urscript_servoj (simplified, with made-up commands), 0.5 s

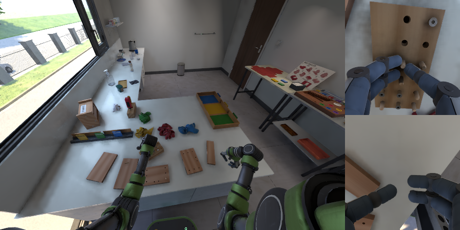R joints 40 3 104 37 -95 112, 434 -437 904, -3 -1 -100, -82 -58 3, 14, tips 0 -16 130, 12 15 130, -12 14 130. L joints -16 14 86 -29 -70 -132, 602 120 883, 3 0 -100, 88 47 2, 3, tips 0 11 146, 12 -9 147, -12 -10 147. Torso joints 699. Base. Head -6 43. Camera 115 -10 1710, 72 -7 -69, -10 -99 0
right: servoj([0.7016, 0.0468, 1.8158, 0.6484, -1.6535, 1.9524])
right: rq_move(228)
right: set_thumb([0.000, -0.016, 0.130])
right: set_index([0.012, 0.015, 0.130])
right: set_middle([-0.012, 0.014, 0.130])
left: servoj([-0.2871, 0.2417, 1.4960, -0.5085, -1.2142, -2.3039])
left: rq_move(248)
left: set_thumb([0.000, 0.011, 0.146])
left: set_index([0.012, -0.009, 0.147])
left: set_middle([-0.012, -0.010, 0.147])
set_torso([0.699])
set_base([0.000, 0.000, 0.0000])
set_head([-0.1031, 0.7558])

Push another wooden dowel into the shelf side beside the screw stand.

right: rq_move(227)
right: set_thumb([0.000, -0.016, 0.129])
right: set_index([0.012, 0.015, 0.131])
left: servoj([-0.2866, 0.2403, 1.4952, -0.5086, -1.2107, -2.3029])
left: rq_move(255)
left: set_thumb([0.000, 0.005, 0.143])
left: set_index([0.012, -0.004, 0.145])
left: set_middle([-0.012, -0.004, 0.145])
set_base([0.000, 0.000, -0.0003])
